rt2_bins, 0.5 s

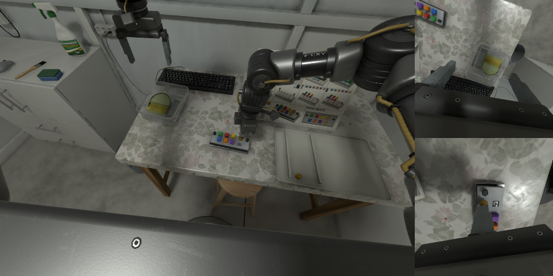R 511 -98 74, 0 0 -100, -99 -11 0, 0. L 588 235 325, 0 0 -100, 0 100 0, 110. Base. Camera 121 7 603, 56 5 -83, 10 -100 0

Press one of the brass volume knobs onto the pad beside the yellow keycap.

0 128 128 116 128 128 128 255 128 128 128 128 128 128 0 128 128 128
